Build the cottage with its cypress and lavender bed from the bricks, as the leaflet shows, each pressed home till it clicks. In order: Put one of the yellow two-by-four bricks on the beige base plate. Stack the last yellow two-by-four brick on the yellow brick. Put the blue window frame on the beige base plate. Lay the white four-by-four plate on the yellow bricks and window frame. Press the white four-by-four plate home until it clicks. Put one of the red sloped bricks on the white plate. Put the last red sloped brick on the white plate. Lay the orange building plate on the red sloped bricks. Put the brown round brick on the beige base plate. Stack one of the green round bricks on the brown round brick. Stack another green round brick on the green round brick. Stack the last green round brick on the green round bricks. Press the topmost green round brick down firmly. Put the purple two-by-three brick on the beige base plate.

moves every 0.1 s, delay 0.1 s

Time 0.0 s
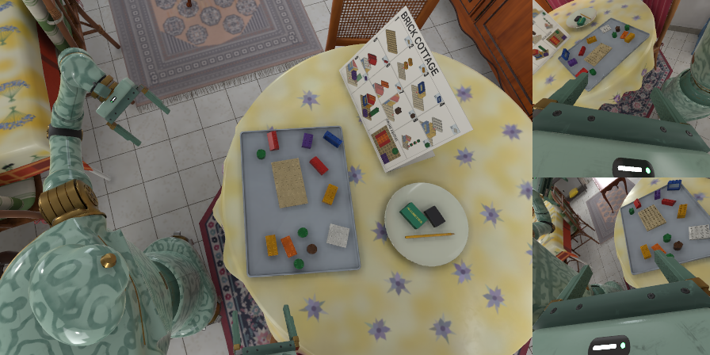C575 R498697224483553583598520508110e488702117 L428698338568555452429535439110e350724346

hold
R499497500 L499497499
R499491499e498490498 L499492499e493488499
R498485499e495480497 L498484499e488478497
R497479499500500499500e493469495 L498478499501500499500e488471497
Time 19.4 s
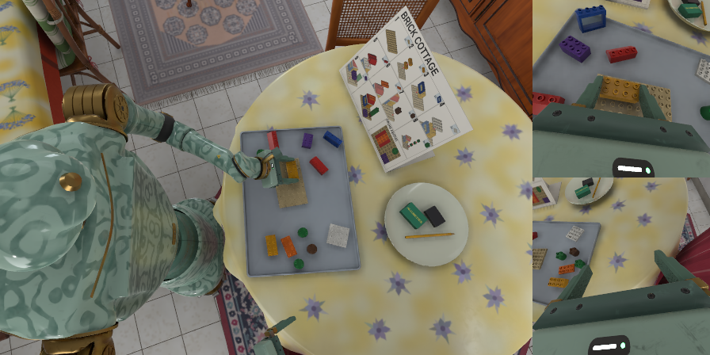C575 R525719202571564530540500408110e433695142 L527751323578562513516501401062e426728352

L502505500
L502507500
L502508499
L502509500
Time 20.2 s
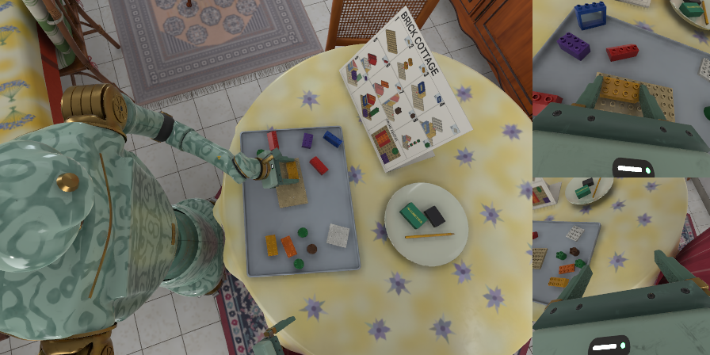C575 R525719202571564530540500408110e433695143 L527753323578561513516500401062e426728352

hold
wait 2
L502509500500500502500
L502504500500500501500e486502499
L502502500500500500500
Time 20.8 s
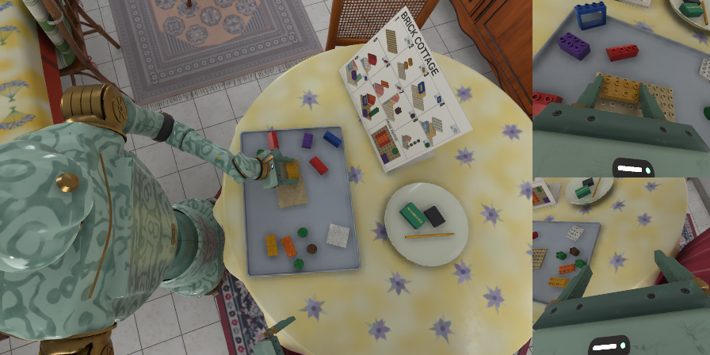C575 R525719202571564530540500408110e433695143 L527753323578561513516500401062e426728352

L502502500500500500510
L501502500
hold
hold
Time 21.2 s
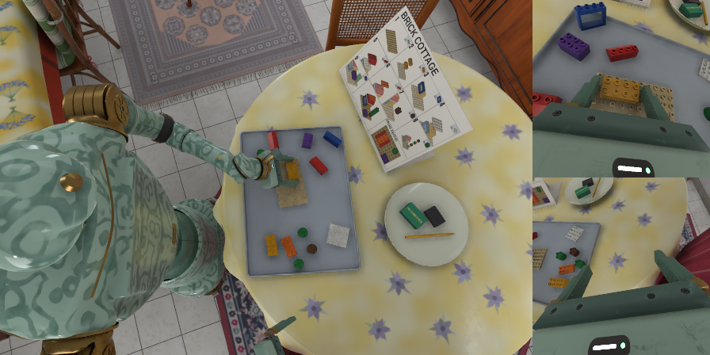C575 R525719202571564530540500408110e433695142 L527753323578561513516500401072e425728352

hold
L501492498
L499481493
L495480477500501501500
L492485464
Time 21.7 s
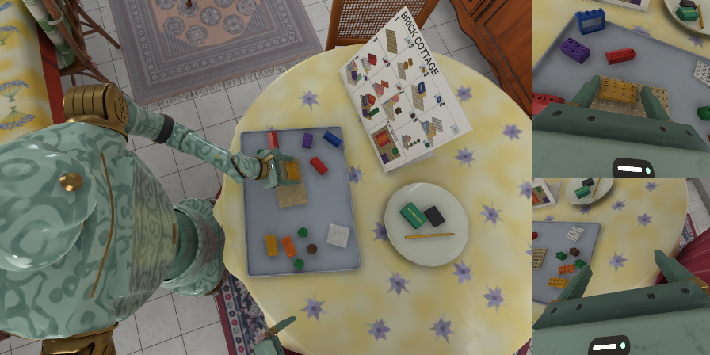C575 R525719202571564530540500408110e433695142 L526747321578561513516500401072e426729348

L495492474500500501500e496503490
L499499490e503496514
Le507492527
L499503493500500500513e505495518
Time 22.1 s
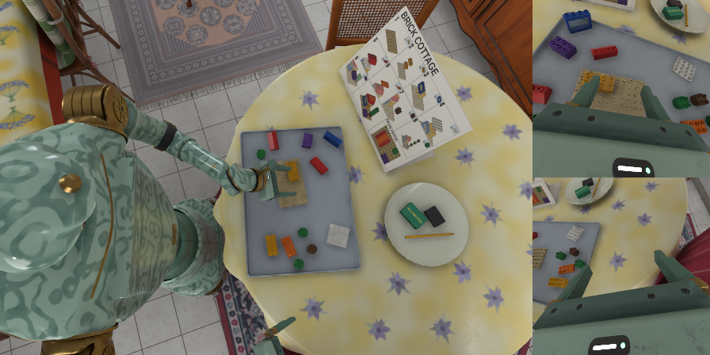C575 R525719202571564530540500408110e433695142 L524743312578562513516500401072e429729347

L494501473500500501500e499503491
L489499456
L488499450499501501500
L487502450
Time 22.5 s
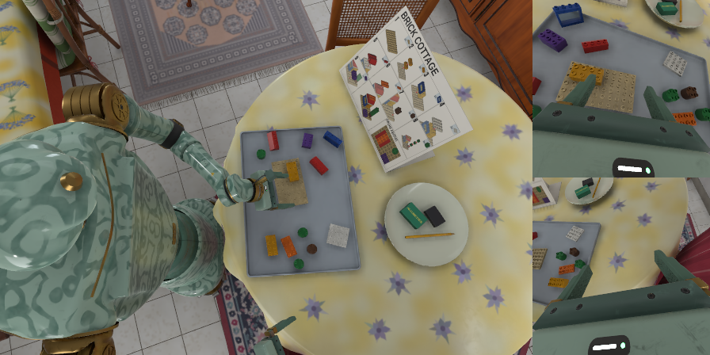C575 R525719202571564530540500408110e433695142 L521743301577562513516500401085e433729344

L487504450500500501500
L487506450500500501500
L487508450500501502500
L489509454
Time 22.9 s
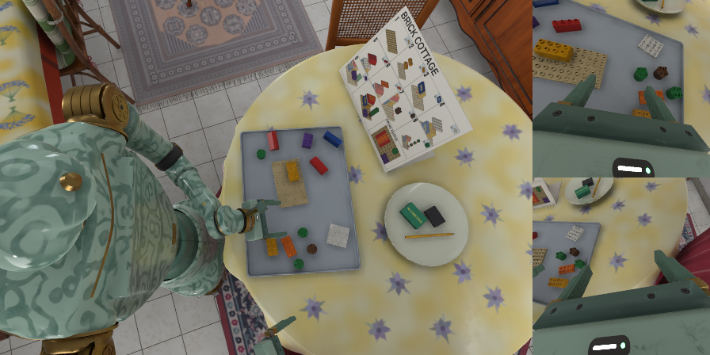C575 R525719202571564530540500408110e433695142 L515743280577563512516500401085e432731327

L492509464e496498479
L494509476e500499492
L497508487e499500499
L500506494e497501501
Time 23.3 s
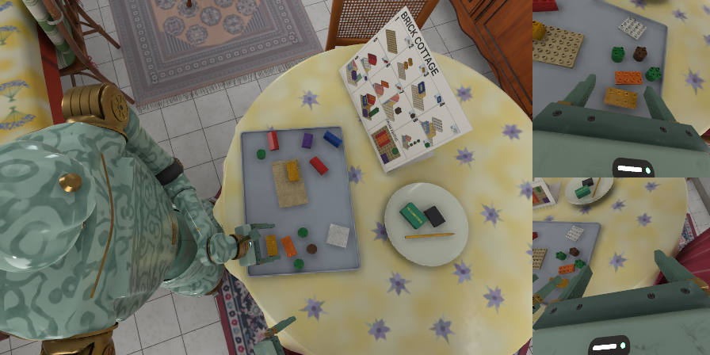C575 R525719202571564530540500408110e433695142 L510746264576564512515500401085e433729317

hold
L501503500500500501500
hold
hold
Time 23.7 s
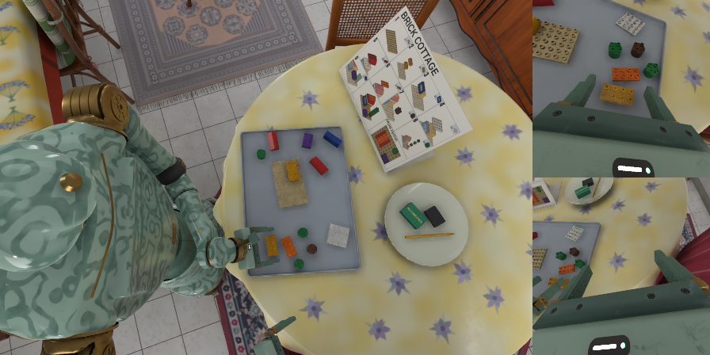C575 R525719202571564530540500408110e433695142 L509747263576564512515500401085e435729317

hold
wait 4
L501509500500501500500
L502517500500502500500
L502518500
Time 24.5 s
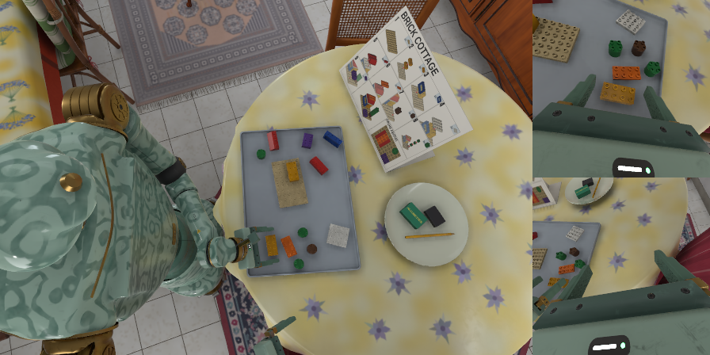C575 R525719202571564530540500408110e433695142 L509750263576564511514500401085e435729317

L502515500
L501510499
L501506499499500500460
L500503499499500500460
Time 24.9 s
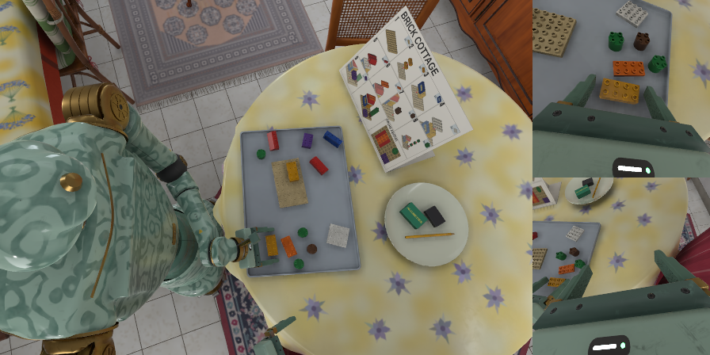C575 R525719202571564530540500408110e433695142 L510754263576564511514500401085e435729319

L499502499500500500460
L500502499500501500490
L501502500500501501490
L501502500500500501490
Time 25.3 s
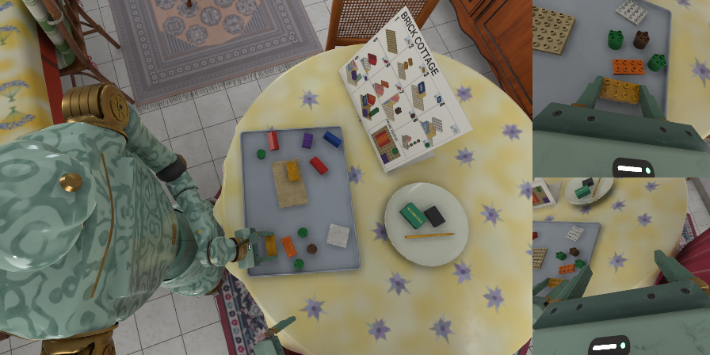C575 R525719202571564530540500408110e433695142 L509754262576564510513499401062e435729320

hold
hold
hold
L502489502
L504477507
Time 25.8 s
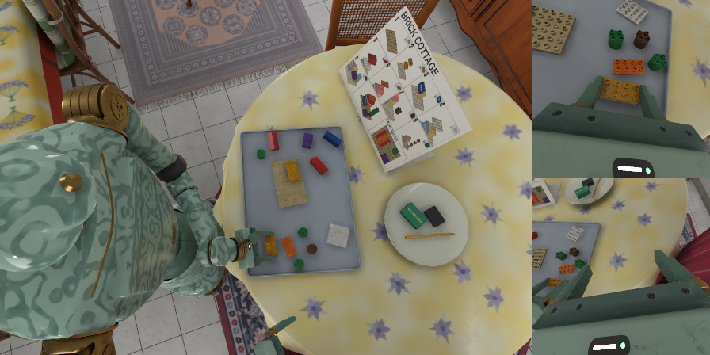C575 R525719202571564530540500408110e433695142 L509754263576565510513500401062e435729319

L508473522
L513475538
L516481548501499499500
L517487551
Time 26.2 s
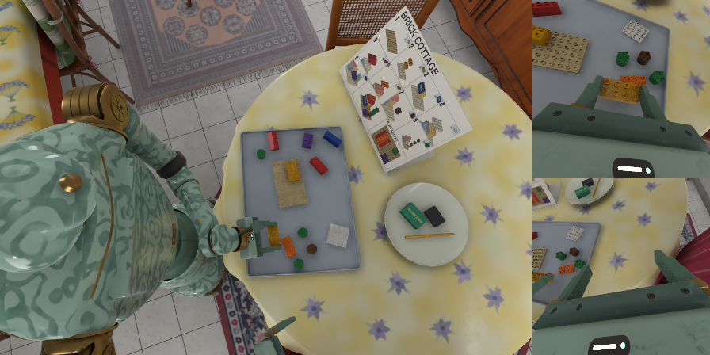C575 R525719202571564530540500408110e433695142 L512743272575565510513499401064e435730324

L517491551500499500500
L517494552500499500500
L517498553
L517501552
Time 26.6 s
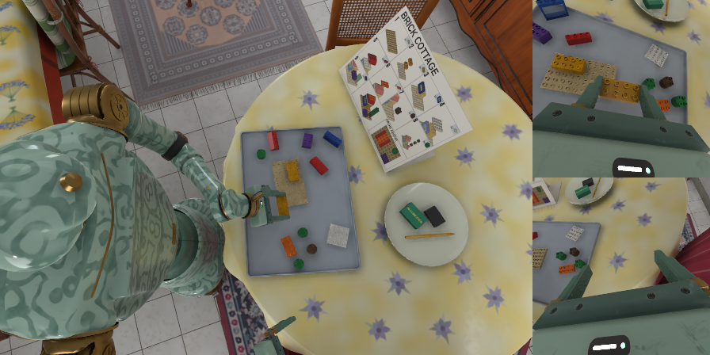C575 R525719202571564530540500408110e433695142 L519738294576565511515499401062e436729339

L517505552500499500500
L516509549
L513515537
L509519524
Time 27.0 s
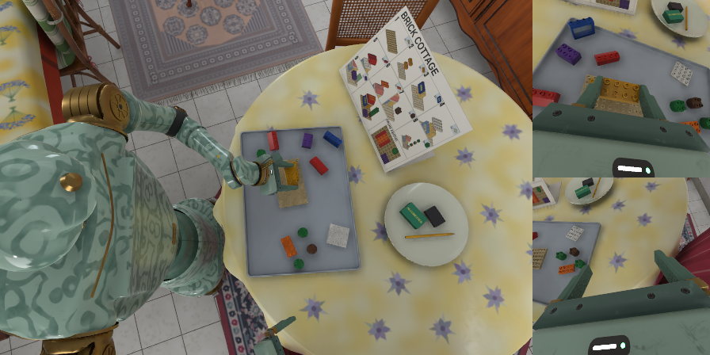C575 R525719202571564530540500408110e433695142 L526739317576564511516499401062e436724357

L505516511
L502510503
L501506500
hold
